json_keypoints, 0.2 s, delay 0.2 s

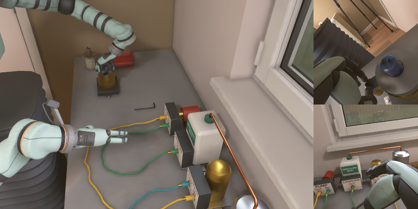R 383 -241 245, 36 70 -61, 89 -45 2, 81, tips 13 -10 103, 18 89 104, 3 90 105. L 391 264 112, 0 1 -100, 98 19 0, 5, tips 14 -27 90, 15 -52 92, 6 -36 62. Base. Camera 404 -759 751, 16 76 -63, 98 -20 1
{"right": {"points": [339.1, -324.7, 318.8, 337.6, -218.2, 244.1, 427.6, -263.1, 246.0], "thumb": [12.6, -10.3, 103.3], "index": [17.8, 89.0, 104.3], "middle": [3.4, 89.6, 105.3]}, "left": {"points": [390.9, 263.7, 231.8, 403.0, 266.7, 111.8, 378.3, 262.0, 111.8], "thumb": [14.1, -26.6, 90.3], "index": [15.1, -52.4, 92.1], "middle": [5.7, -36.2, 61.6]}, "base": [0.0, 0.0, 0.000]}

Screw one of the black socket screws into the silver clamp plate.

{"right": {"points": [338.9, -324.5, 319.0, 337.5, -218.0, 244.2, 427.5, -262.9, 246.1]}, "left": {"points": [390.4, 264.5, 231.4, 398.7, 274.9, 111.5, 382.5, 255.4, 111.4], "thumb": [13.4, -27.0, 90.3], "middle": [5.7, -36.2, 61.3]}, "base": [-0.2, -0.1, 0.000]}
